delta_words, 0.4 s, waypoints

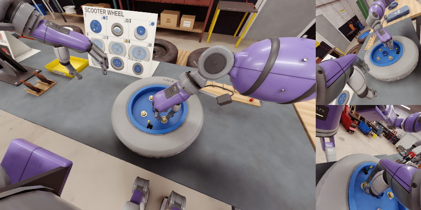R 22 331 181, -5 100 0, -98 -5 -21, 5, tips 15 32 124, 16 59 125, 7 45 62, -10 43 55. L -213 215 280, 0 100 0, -93 0 -36, 60, tips 15 -9 124, 21 -85 125, 4 -84 125, -12 -85 122. Base. Head 19 55. Camera 412, 0 81 58, 100 0 0

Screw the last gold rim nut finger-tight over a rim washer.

R right 1 down 4 away 1 cw 25 tipright 1 close 5t501513496i502488496m500499501r500499501 L right 0 open 1t500500500i500500500m500500500r500501500 B500500500
